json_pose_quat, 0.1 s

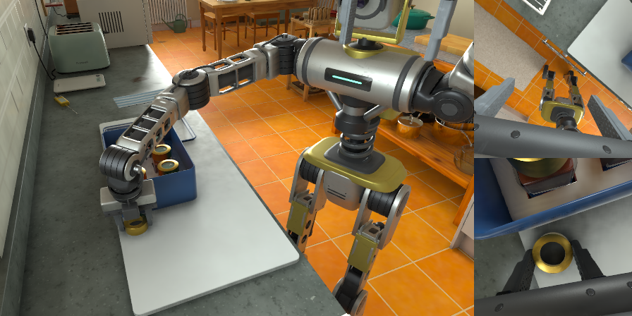R 579 -254 30, -13 -21 -97, -85 52 0, 53. L 369 163 480, 0 0 -100, 0 -100 0, 110. Base. Camera 878 343 615, -62 -56 -54, -67 74 -1
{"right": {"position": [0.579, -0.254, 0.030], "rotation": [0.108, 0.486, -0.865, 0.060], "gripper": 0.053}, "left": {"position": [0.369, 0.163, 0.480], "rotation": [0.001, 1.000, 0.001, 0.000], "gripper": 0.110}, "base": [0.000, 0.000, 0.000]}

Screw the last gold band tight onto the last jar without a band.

{"right": {"position": [0.580, -0.254, 0.030], "gripper": 0.043}}
